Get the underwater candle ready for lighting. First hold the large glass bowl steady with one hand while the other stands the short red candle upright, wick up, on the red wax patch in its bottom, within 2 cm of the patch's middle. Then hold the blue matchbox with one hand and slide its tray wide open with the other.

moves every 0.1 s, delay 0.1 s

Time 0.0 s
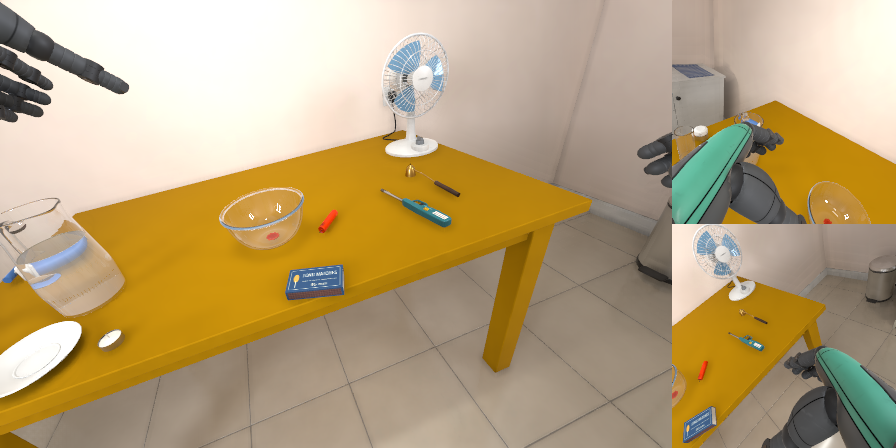C532 R563528306428560535560529574096t515488623i521606624m504606625r487607622l472604602e614550216 L430495335518563576595510470096t515512623i521394624m504394625r487393622l472396602e382500244

hold
R500504500 L500503501e499505505
R501512501e503508500 L501510502e498518513
R501522503499500501500e506518503 L502520503499500500500e499532520
R501529503e507525505 L503528504499500501500e500542523
R501532503e507529505 L502531504e499547523
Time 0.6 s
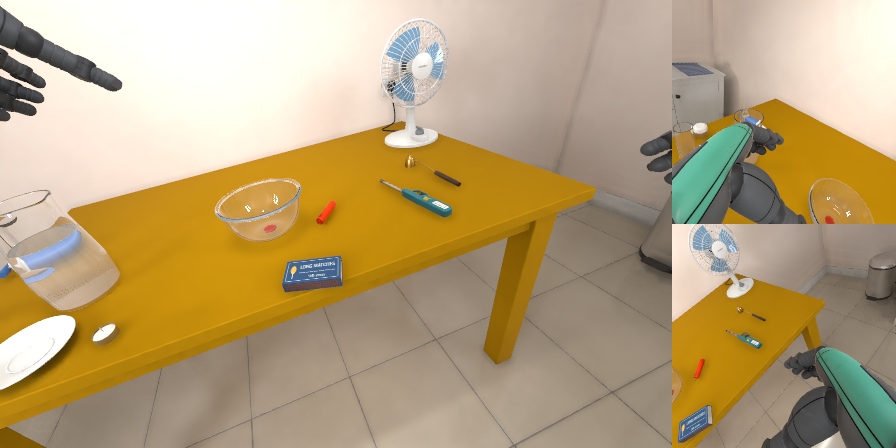C534 R561528303428560534560530574096t515488623i521606624m504606625r487607622l472604602e614548213 L428494332517563575595510470096t515512623i521394624m504394625r487393622l472396602e379503247

R501526501500500500500e507527506 L501526502e500543519
R500522499e506526509 L499523499e502540517
R499519498e506525510 L499520499e502537516
R499520499e506525509 L500521499e502538517
R499518499e506524509 L500519499e503537517
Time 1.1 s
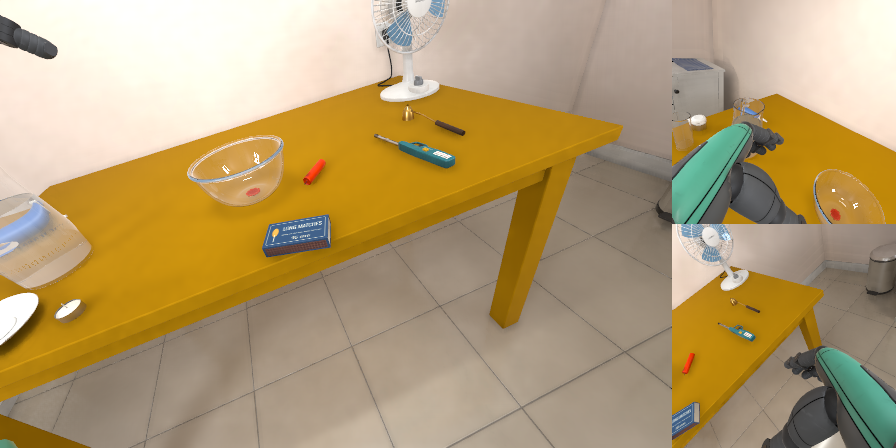C538 R557523297427560533559530575096t515488623i521606624m504606625r487607622l472604602e614543211 L424489324516563576595510472096t515512623i521394624m504394625r487393622l472396602e376504245

R499514498e506522511 L499516497e504536518
R499507497501500499500e505517513 L498508496501500499500e504530516
R499499497 L497501496e503518511
R499496497 L498497497e501506505
R499497498
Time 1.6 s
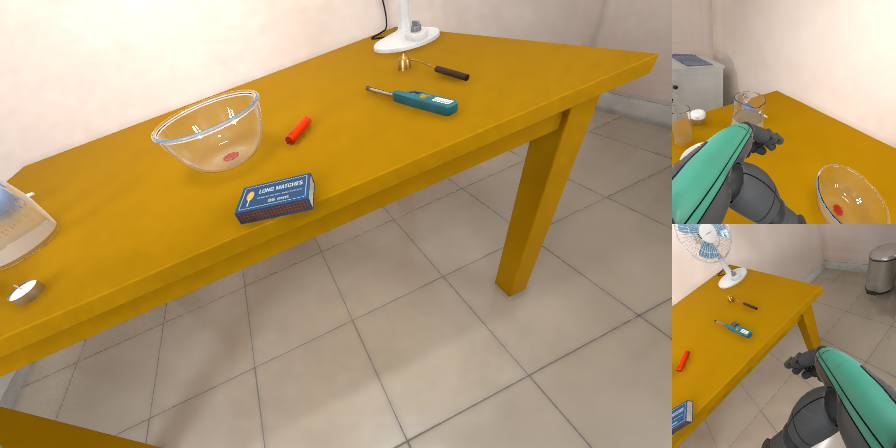C541 R553512290427561532558529576096t515488623i521606624m504606625r487607622l472604602e614538211 L419480315515563576596509473096t515512623i521394624m504394625r487393622l472396602e375505244

hold
hold
hold
L500501500i499500500m500504500
Li498500500m500524497r500516501l500505502
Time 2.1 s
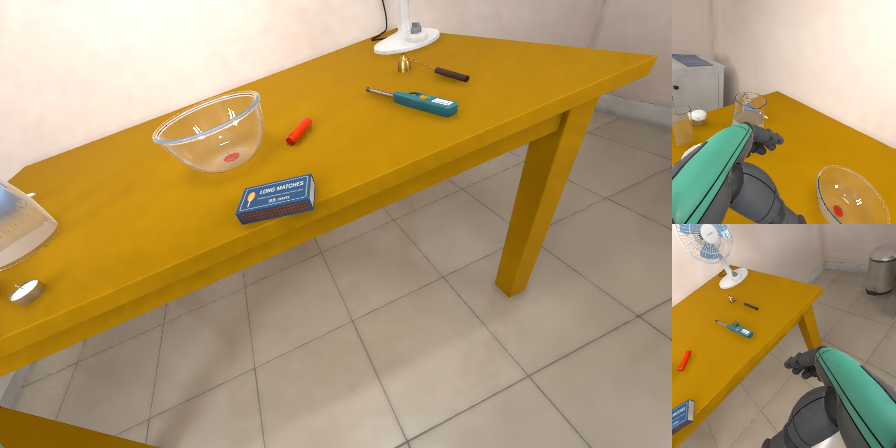C541 R553513291427561532558529576096t515488623i521606624m504606625r487607622l472604602e614538212 L419480315515563576596509473096t515512623i521394624m504394625r487393622l472396602e375505245

Li496500500m501551480r500544492l502529507
Li495500500m502555456r502563465l506558492
Lm502535456r503549448l507559464
Lm501513472r502523457l505535455
Lr501504479l501508465
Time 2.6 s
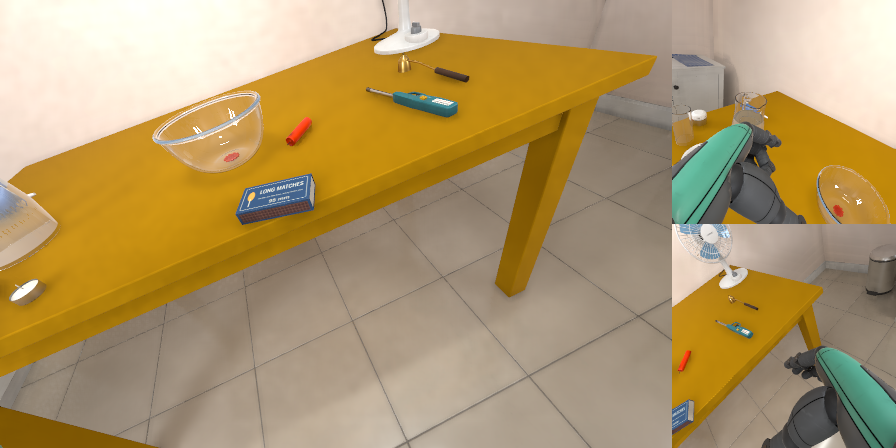C541 R553513291427561532558529576096t515488623i521606624m504606625r487607622l472604602e614538212 L419480315515563576596509473072t515512623i515396624m506455579r490460575l479462575e375506245

Lm500502495l500500488
Lr500500498l501500498
Ri499500500m500496500 Lr500499496l501500498
Ri497500500m500476497r500484501l500495502 Lm500500499r500500498l500499497
Ri496500500m501449480r500456492l502471507 Lr500500498
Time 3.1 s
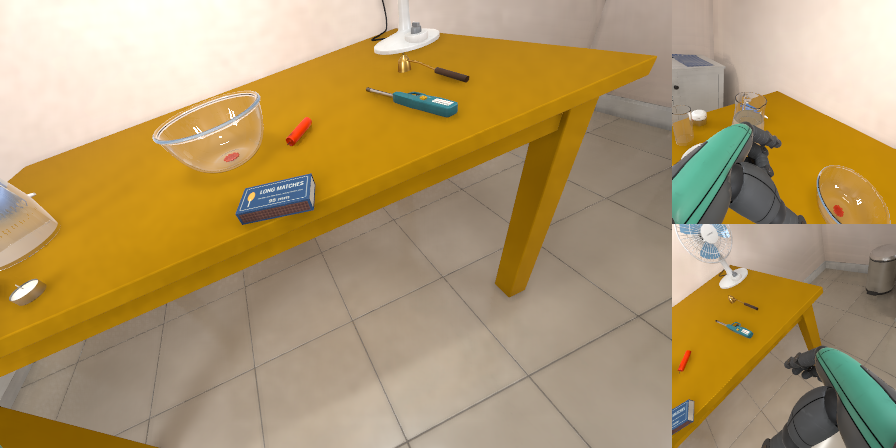C541 R553513291427561532558529576096t515488623i521606624m504604625r487606622l472604602e614538212 L419480315515563576596509473071t515512623i515396624m506457575r490460568l479461561e375506245

Ri495500500m502444456r502437465l506442492 Lr500500499
Rm502464456r503451448l507441464
Rm501487472r502477457l505465455
Rl501492465
Rm500499495l500500488
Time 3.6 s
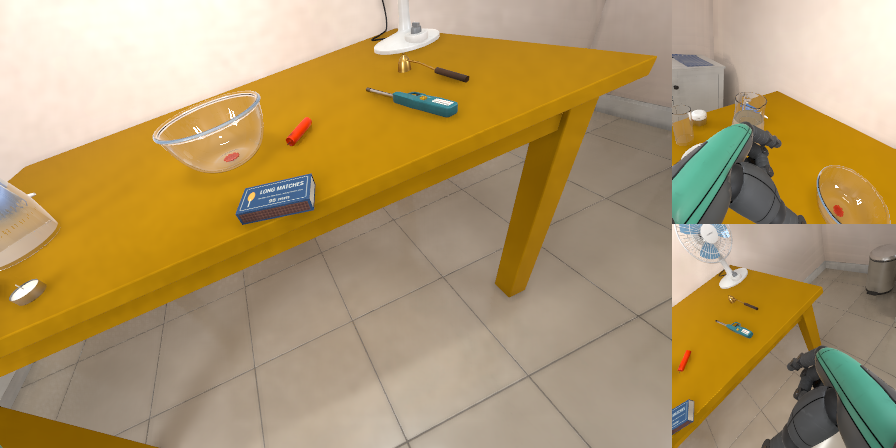C541 R553513291427561532558529576072t515488623i515605624m506544579r490539572l479538569e614538212 L419480315515563576596509473071t515512623i515396624m506457574r490460566l479461560e375506245

Rr500500498l501500498
Rr500501496l501500498
hold
Rr500500498l500500498
Rr500500499l500500499
hold
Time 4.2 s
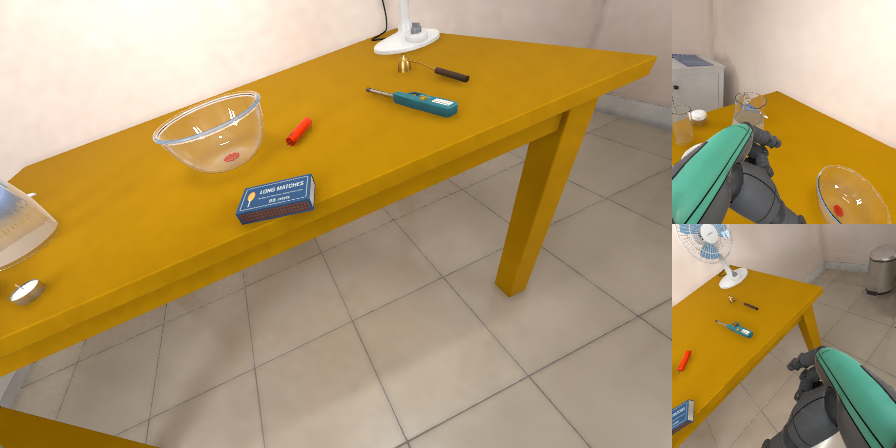C541 R553513291427561532558529576072t515488623i515605624m506543575r490540566l479539560e614538212 L419480315515563576596509473071t515512623i515396624m506457574r490460566l479461560e375506245

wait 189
R495501502503498498500t500505502i500490502 L503501503500502503500t500495501i500503501e499499498
R489502505506496496500t500510502i500484502 L508504507500505506500e500497496
R478505510510493492500t500511501i500484501 L515509513500510512500e500495490
R469507515514490488500t500512500i500488500 L521513519500515518500t500494501i500504501e501494487
R460510519519487484500t500510500i500489500 L527516526500520523500t500499500i500501500e501497495
R455511522522485482500t500511500i500490500 L532518529500523525500e500502507
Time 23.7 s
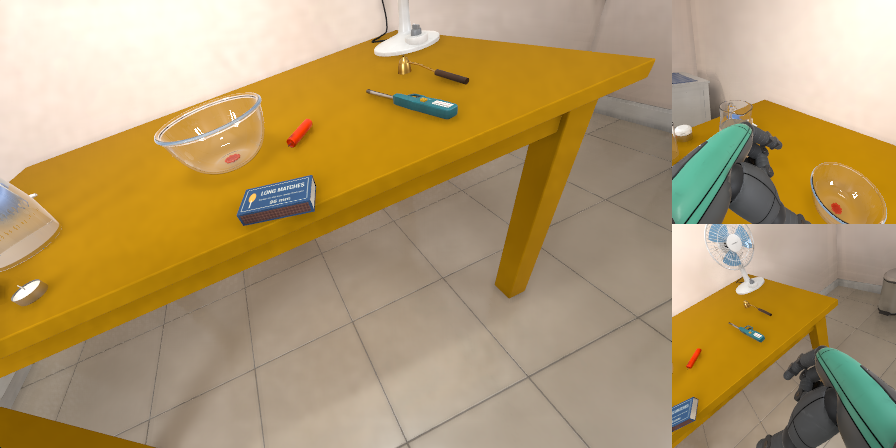C541 R545516295431564533552513584051t515500625i515588625m506543575r490540566l479539560e612540215 L424484320515565574589524462064t515507624i515400626m506457574r490460566l479461560e375504242

R452512523523484481500t500512500i500495500 L535520531500524527500e500506518
R452512523524483481500t500510500i500496500 L535520531500524527500e500509524
R452513522524483481500i501491499m500500499r500501499l500500499 L535520531500524527500
R452513523524484481500t500499500i500498500m501500500r500501500l500500499 L534520531501525527500
R452513523524484481500t500499500i500499500m501500500 L533521531501525527500
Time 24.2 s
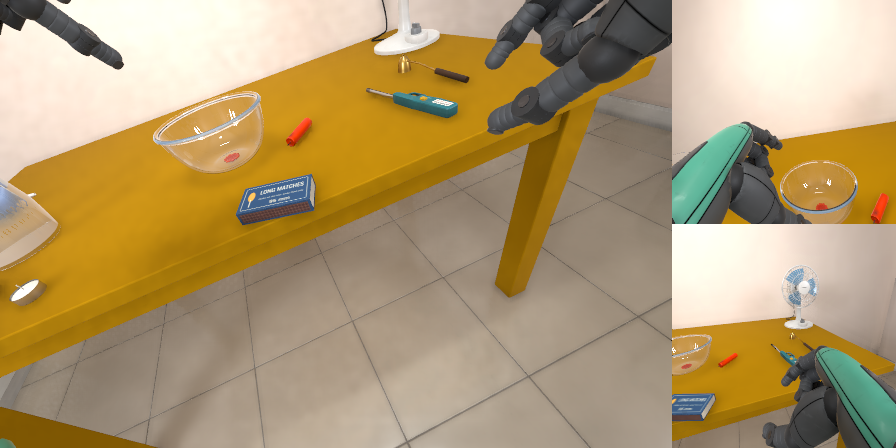C541 R522521306442570541523465591030t515515625i515576625m506543574r490540566l479539560e606545227 L440494335511572568549556433063t515506624i515400625m506457574r490460566l479461560e376505250

R452512523524484481500t500501500i499504501m500500501l500500501 L531522532501525527500
R453513523523484482500i500502500m499500500 L530523533501524527500e506498518
R454513522523484482500 L528524534501524527500e507495517
R458512520521485483500l501500500 L525525534500524527500e509491517
R463510518519487485500 L522527535500524527500e512487516
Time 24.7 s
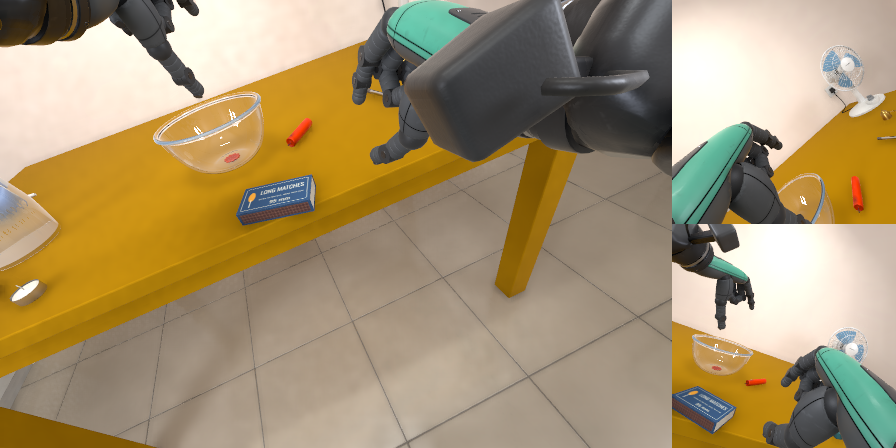C541 R497529319451568555479429567030t515516625i515577625m506543574r490541566l478539560e594548241 L456507353502576565483564425063t515506624i515400625m506457574r490460566l479461560e379504261

R473507513514491490500 L521528535501524527500e516479515
R484506508509494494500 L520529535501525527500
R493501504505497497500 L519528535500525527500
L518528535500524527500
R500500500500500500500 L518527533500523525500
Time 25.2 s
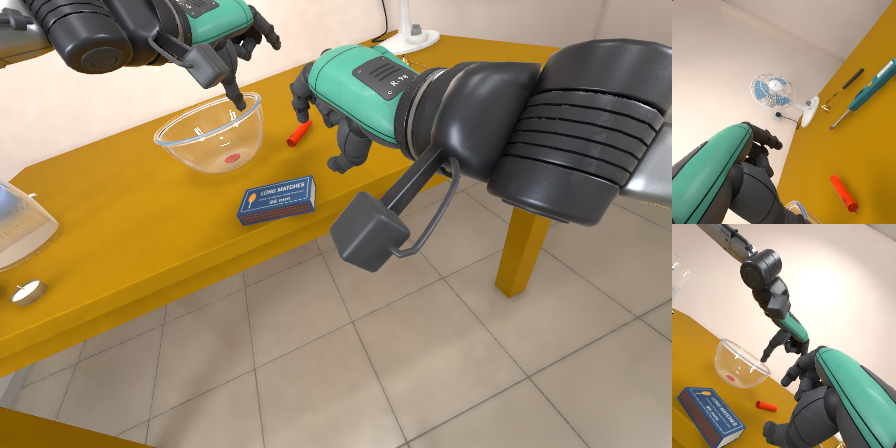C541 R487532324453564561461423551030t515516625i516577625m506543574r490541566l479539560e590547244 L466520369493575565433545441063t515506624i515400625m506457574r490460566l479461560e388493267

L518524531500522523500e536483526
L517522529501520522500e523508534
L516521528501519521500e515523537
L511518523500516517500e512522530
L508512516500511511500
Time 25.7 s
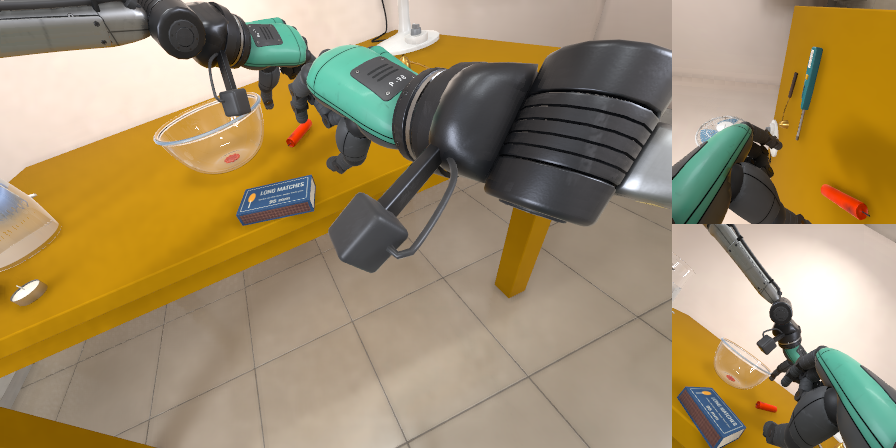C541 R487531324453564561461423551030t515516625i516577625m506543574r490541566l479539560e590547244 L475533386486571569404507473063t515506624i515400625m506457574r490460566l479461560e405490284

L505505508501506506500
L502501502501503502500
hold
hold
hold
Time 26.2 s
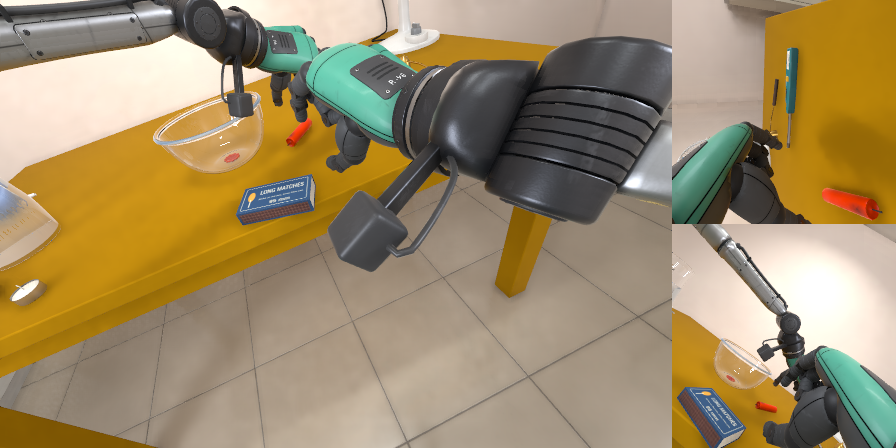C541 R487531324453564561461423551030t515516625i516577625m506543574r490541566l479539560e590547244 L477536389486569571402500481063t515506624i515400625m506457574r490460566l479461560e406492287

L498506502
L495513505
L491525509
L489531511500499500500
L490532508
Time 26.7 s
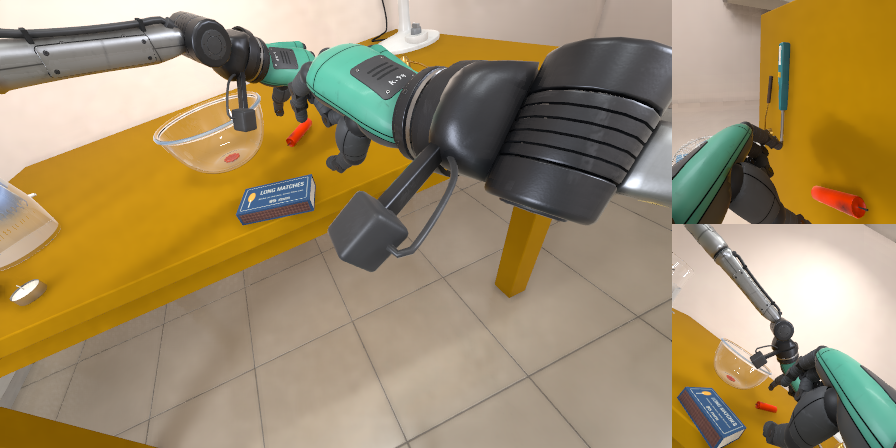C541 R487531324453564561461423551030t515516625i516577625m506543574r490541566l479539560e590547244 L474542391486569571402500480063t515506624i515400625m506457574r490460566l479461560e406494288

L492527503
L495519499
L497513499t500496500i500503500
L501506500t500490500i500509500
L504503500t500487500i500512500
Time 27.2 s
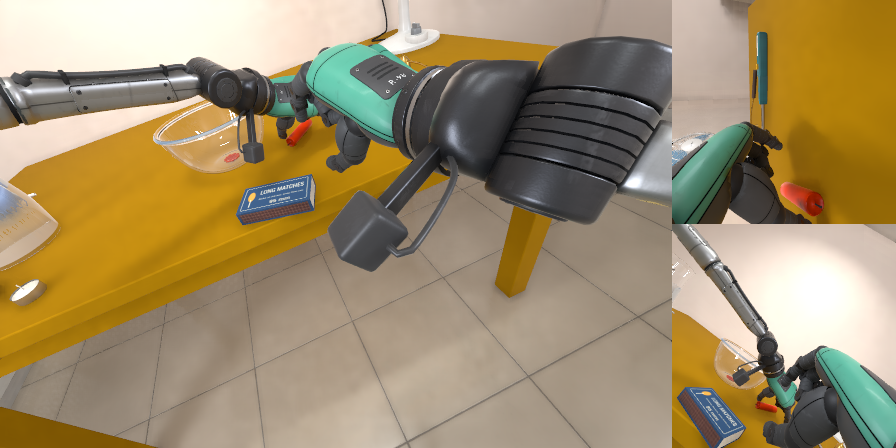C541 R487531324453564561461423551030t515516625i516577625m506543574r490541566l479539560e590547244 L471553393485569571402500480060t515504624i515402625m506457574r490460566l479461560e406497290

L505499501t500487500i500511500
L506499501t500487500i500512500
L506499501t500488500i500512500
L506499501t500496500i500503500
L505499501t501484498i501514498m500500498r500499498l500500498
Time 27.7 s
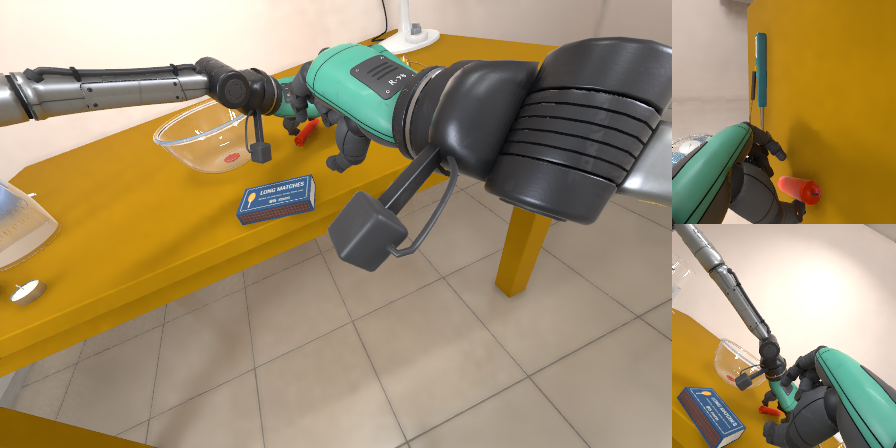C541 R487531324453564561461423551030t515516625i516577625m506543574r490541566l479539560e590547244 L474554393485569571402500480031t515485624i515421626m506457574r490460566l479461560e408497291

L505499501t500499500i500503500m500499500r500499500l501500500
L506499501m500500501
L506499501t499505501m500500501r500500501l500500501
L506499501i499499500
L505500500
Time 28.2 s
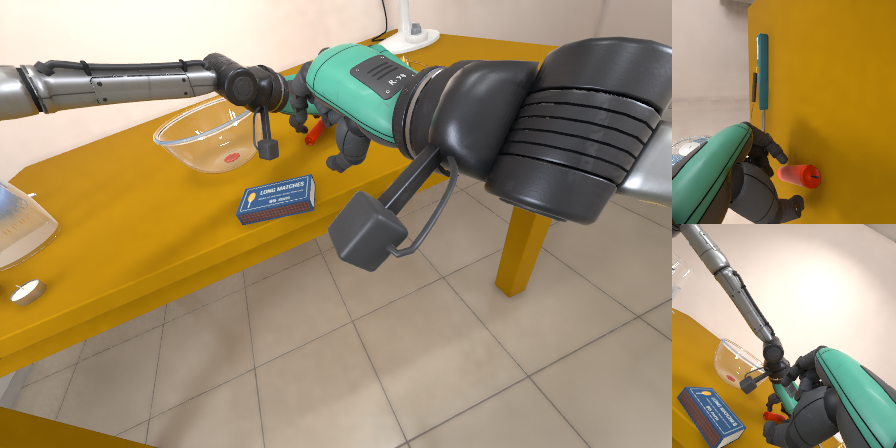C541 R487531324453564561461423551030t515516625i516577625m506543574r490541566l479539560e590547244 L477554394485569571402500480027t515482624i516425626m506457574r490459566l479461560e410496292

L505500500
L505500501
L505499501
L505499501
L506499501
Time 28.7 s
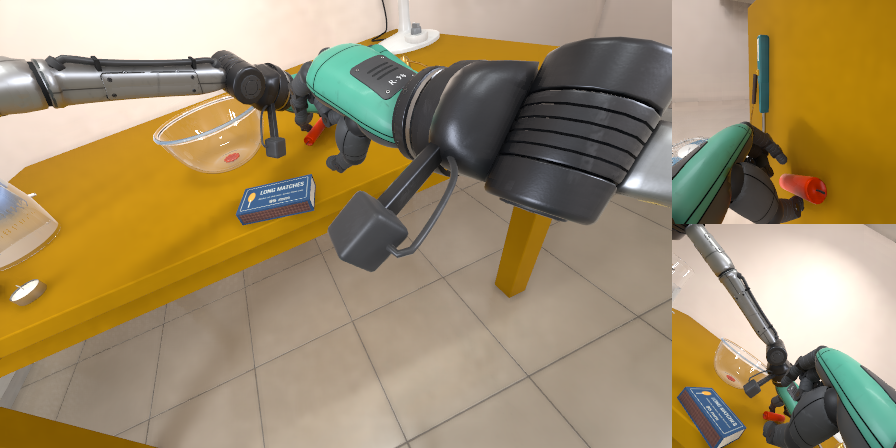C541 R487531324453564561461423551030t515516625i516577625m506543574r490541566l479539560e590547244 L480554394486569571402500480027t515482625i515425625m506457574r490460566l478461560e413495293

L506499501
hold
hold
hold
hold
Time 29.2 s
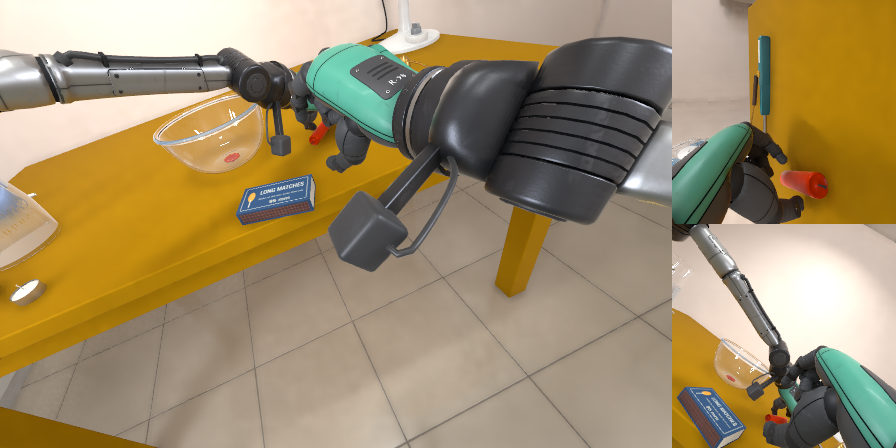C541 R487531324453564561461423551030t515516625i516577625m506543574r490541566l479539560e590547244 L482554395486569571402500480027t515482625i515425625m506457574r490460566l478461560e415495294

hold
hold
L499500497500502500500
L498500493500504500500
L495501487500508500500
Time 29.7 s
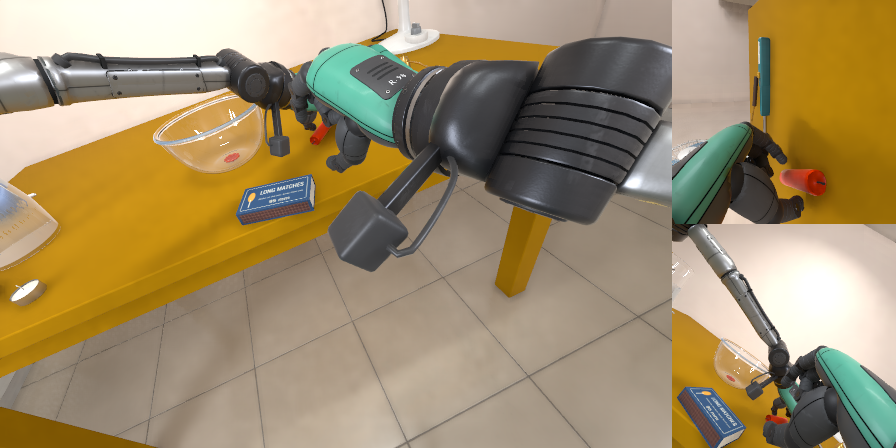C541 R487531324453564561461423551030t515516625i516577625m506543574r490541566l479539560e590547244 L481554394487569571402500482027t515482625i515425625m506457574r490460566l478461560e414495294

L493500483500512500500
L492501481499514500500
L492500481499514500500t500496500i500503500
L493500483500513500500t500494500i500505500
L494500486500511500500i500505500
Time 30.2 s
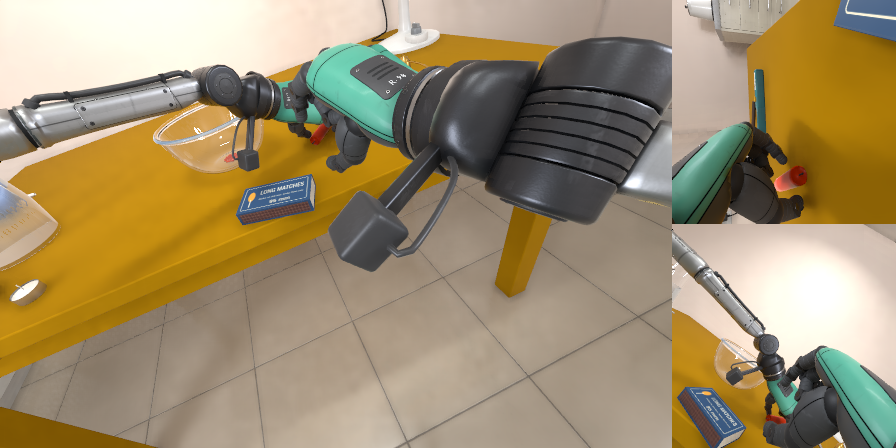C541 R487531324453564561461423551030t515516625i516577625m506543574r490541566l479539560e590547244 L478554385502569572400499503023t515479625i515427625m506457574r490460566l478461560e399508290

L496500490500508499500i500503500
L498500494500505499500t501493499i501507499m500500498r500500498l501500498
Lt500499500i500502500m500499500r500501500l501500500
L500499499t500495499i500506499m500500499r500500499l500500499
Lt499502500i499498500m500500501r500500501l500500501
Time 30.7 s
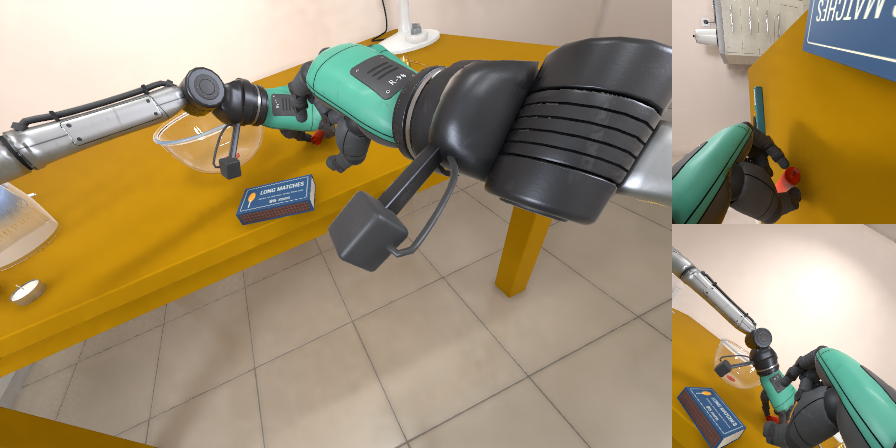C541 R487531324453564561461423551030t515516625i516577625m506543574r490541566l479539560e590547244 L477555383508569572401500511014t515474624i516433625m506456573r490460566l479461559e396511289

Lt500499500i500501500m500500501
Lt500497501i500503501
Li500503500
Lt500496500i500504500
Lt500494500i500506500
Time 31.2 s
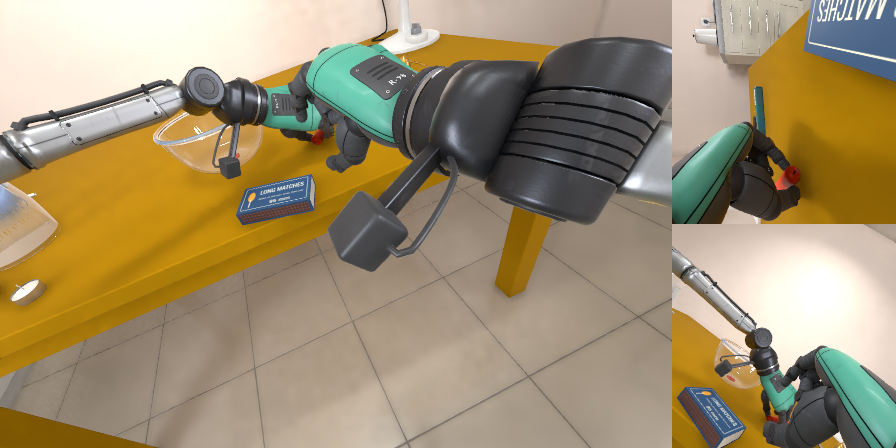C541 R487531324453564561461423551030t515516625i516577625m506543574r490541566l479539560e590547244 L477554383508569572401500511010t515471625i515435625m506456574r490460566l479461559e396511289

Lt500499500i500505500
Lt500496499i500503499
Lt501491497i501507497m500500497r500500497l500500498
Lt501489497l501500497
Lt500489497i501509497m500500497r500500497
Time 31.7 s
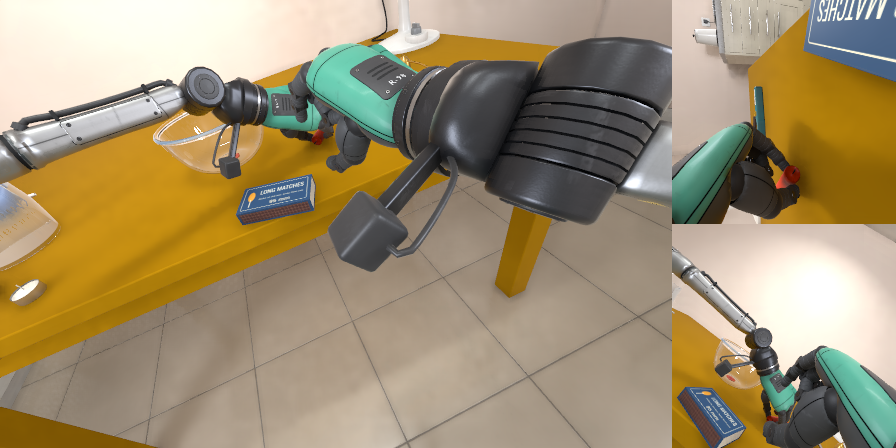C541 R487531324453564561461423551030t515516625i516577625m506543574r490541566l479539560e590547244 L477554383508569572401500511007t515469624i515437625m506456573r490460565l479461558e396511289

Lt500491498m500500497r500500497l501499497
Lm500500497r500500497
Lm500500497r500500497l500500498
Lm500500497r500500497l500500498
Lt500493498i501507498m500500497l500500498
L500498500t500494499i501506499m500500497r500499498l500499498
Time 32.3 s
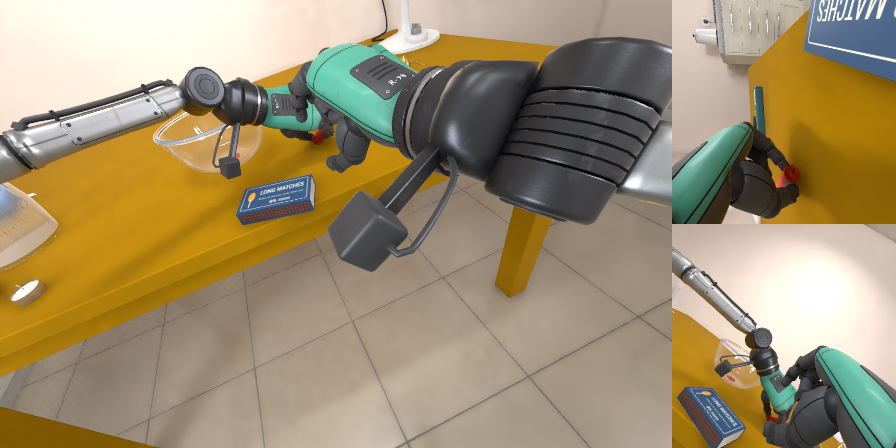C541 R487531324453564561461423551030t515516625i516577625m506543574r490541566l479539560e590547244 L477554383508569572401500511007t515468625i515437625m506456568r490460560l479460554e396511289

L500497500t500495499i501505499m500500499r499498500l500499500
L500495500t500496499i501504499m500500501l500500501
L500494501t500497499m500500503r500500502l500501502
L501493501i500504499r500500502l500501502
L501493501m500500503r500501502l501501502
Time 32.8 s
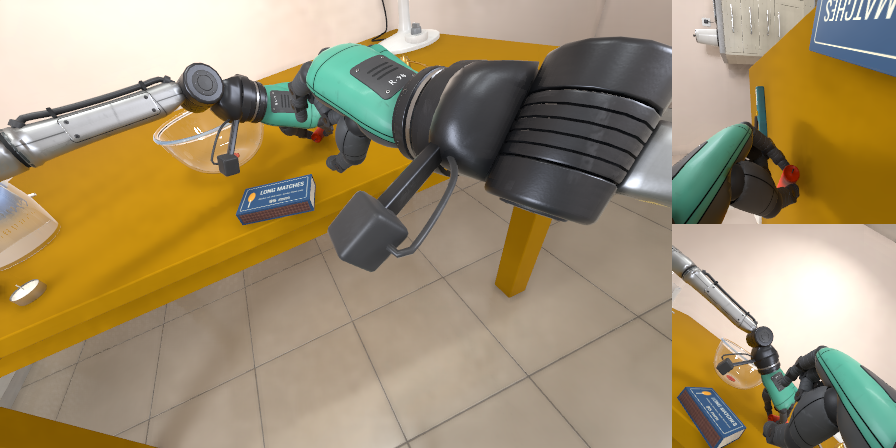C541 R487531324453564561461423551030t515516625i516577625m506543574r490541566l479539560e590547244 L477553383508569572401500511008t515469625i516436625m506456567r490459559l478460554e396511289

L501493501t500497499i500503499r500500502
L500494501m500500502r500500502l501500502
L500495501
Lm500500501l500500501
Lt500498500m500500501
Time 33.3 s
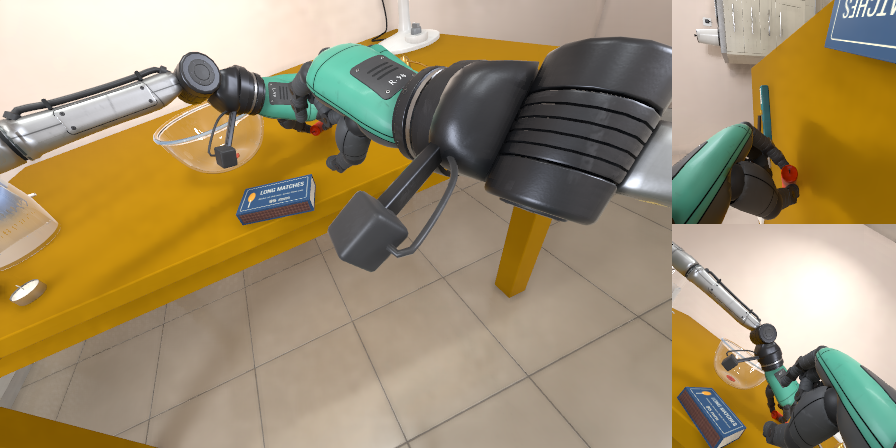C541 R487531324453564561461423551030t515516625i516577625m506543574r490541566l479539560e590547244 L477550384508569572401500511008t515469624i515436625m507456570r490459563l479460557e397510289

Lr500500501
hold
Li500503500m500500501
L500499500499500501500t500495499i500505499
L500497501497500502500t500492498i501508498m500500499r500500498l500500499
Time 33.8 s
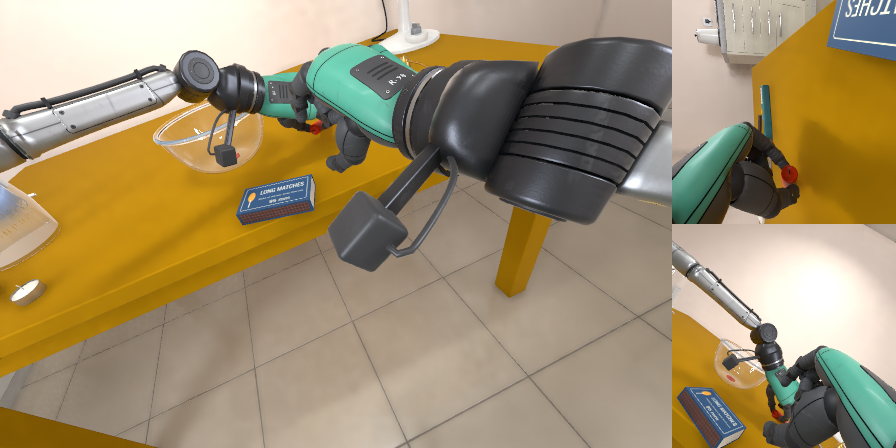C541 R487531324453564561461423551030t515516625i516577625m506543574r490541566l479539560e590547244 L477550384508569572401500511008t515469625i515436625m507456571r490459563l479461557e397510289

L501495503494500502500m500500497r500500497l500499498
L501491505490500504500i501508498
L501489506487500505500t501492498m500500497r500500497l501499498
L502485504489497502500m500500497l500499498
L503483501492493498500m500500497r500499497l500499498
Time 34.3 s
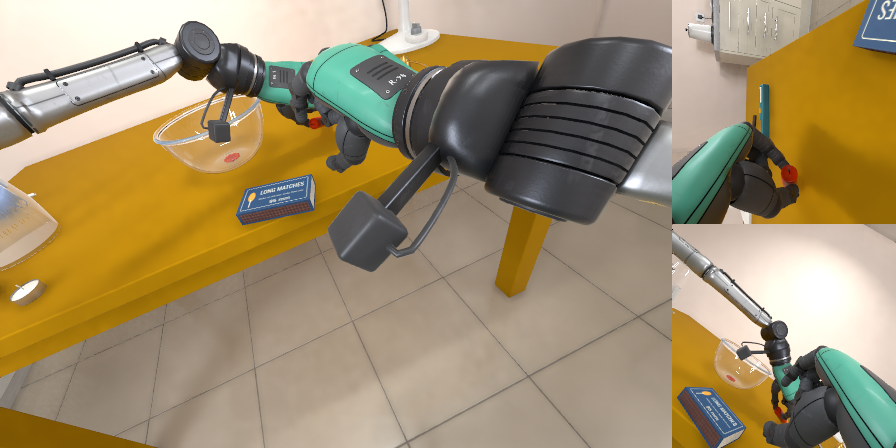C541 R487531324453564561461423551030t515516625i516577625m506543574r490541566l479539560e590547244 L477548385505578562401497512007t515468625i515437625m507456568r490459560l479460555e403506292

L503472499493487494500l500499498
L505461499492482491500
L506450499489476489500
L505446500487473487500
L498449500486472486500e511473490
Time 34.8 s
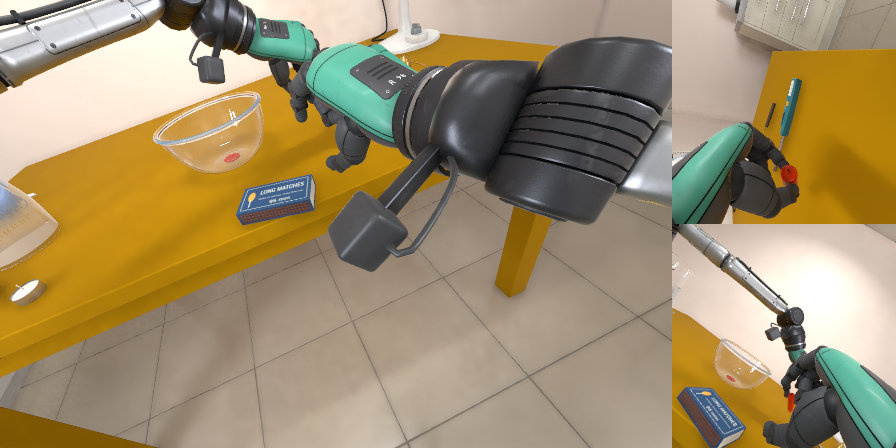C541 R487531324453564561461423551030t515516625i516577625m506543574r490541566l479539560e590547244 L480533385501587549401508488007t515468625i515437625m507456565r490458558l478458552e407499292

R499499500t500503500i500497500 L489459501486471486500
R496499503i500498500 L478471502486471486500m500499499
R492499507501499500500t500508499i500493499m501500497r500500498l500500498 L471479502487471486500
R483500514502498499500t500501500i500499500m501500500r500499500l500500499 L466484502487471486500
R475500520504498499500t500505499i500495499m500500499r500500499 L465486502486471486500
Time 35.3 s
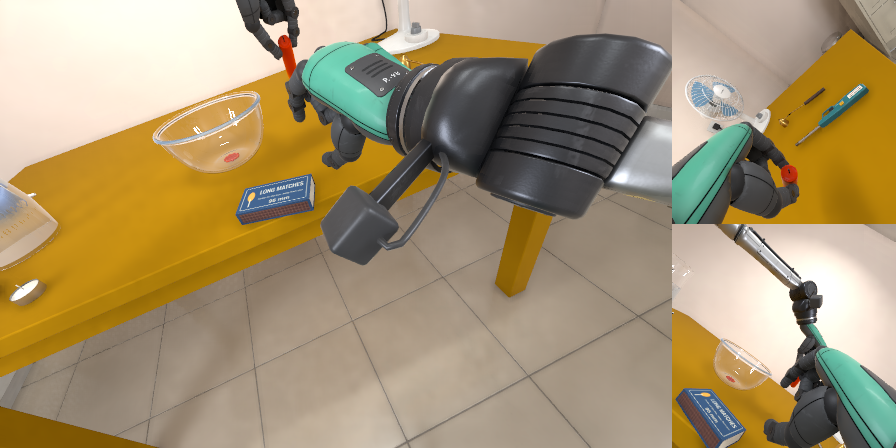C541 R485531325453564561461423550025t515519625i516574625m506543574r490541566l479539559e589547246 L473514384505596528423522440007t515468625i515437625m507455565r490458558l478458552e409489287

R468500526504498499500t499499500i499501500m500500502r500500501l500500501 L464488502486472486500
R464500530505498499500 L464490503486472486500
R462499532505497499500 L464491502486471487500
R462499532505497499500t500499500 L463494501485471487500
R463499532505497499500e460483517 L463495501486472486500
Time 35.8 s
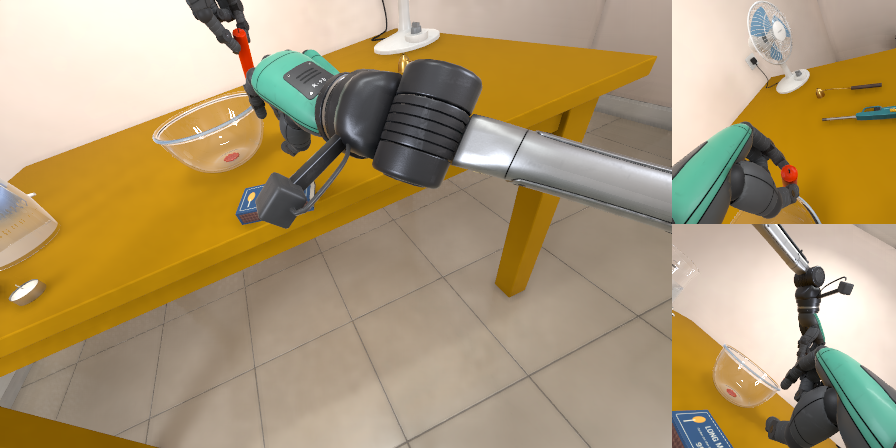C541 R470531338451560563457421543023t515521624i515573625m506543574r490540566l479539559e574545255 L456509385521597510467516407007t515468625i515437625m507455565r490458558l478458552e405486282

R463500531506497499500e458482515 L462498501486472486500
R466499529505498499500e459485511 L462500501486471486500
R471500525504498499500e461491508 L463503501486472487500
R479499518503499499500 L466503501487474488500
R487499511503499500500 L471502500489478490500
